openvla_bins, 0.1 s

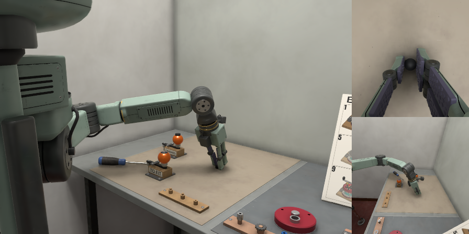R 145 151 1053, 27 82 51, 76 14 -63, 19. Camera 409, 0 -97 -22

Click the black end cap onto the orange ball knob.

128 125 127 128 128 128 1
